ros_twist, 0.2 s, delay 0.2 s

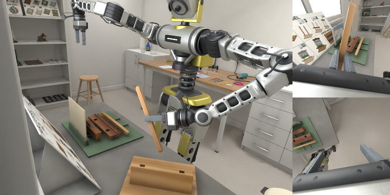R 422 -476 389, 0 0 -100, 0 -100 0, 110. L 369 210 176, 55 -79 -27, -83 -47 -30, 15. Base. Camera 774 778 525, -53 -77 -35, -84 54 5

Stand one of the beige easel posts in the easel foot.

right_twist: {linear: {x: 0.000, y: 0.000, z: 0.000}, angular: {x: 0.00, y: 0.00, z: 0.00}}
right_gripper: {position: 0.110}
left_twist: {linear: {x: -0.019, y: 0.201, z: 0.062}, angular: {x: -0.58, y: -0.38, z: 0.15}}
left_gripper: {position: 0.007}
cmd_vel: {linear: {x: 0.000, y: 0.000}, angular: {z: 0.00}}
